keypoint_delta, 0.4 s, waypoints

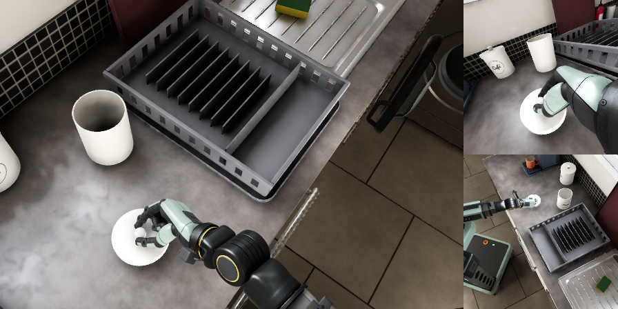R -101 799 264, -74 66 -15, -19 0 98, 6, tips 15 32 124, 15 63 125, 7 44 68, -10 40 60. Camera 1754, 8 87 49, 100 -9 0

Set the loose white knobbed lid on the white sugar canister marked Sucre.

R487408528496501522501501510t500507498i501493498m500501496r500502496
